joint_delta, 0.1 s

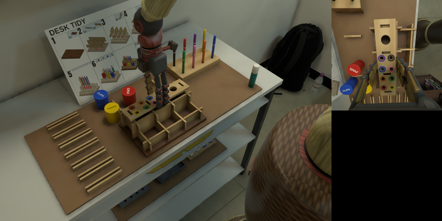R joints 8 26 35 87 1 35 -78, 582 -73 903, -6 2 -100, -93 36 6, 57. Torso joints 309. Base. Camera 182 521 1604, 35 -58 -74, -86 -51 -1

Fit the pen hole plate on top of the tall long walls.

R498497504506500495503491 B500500500
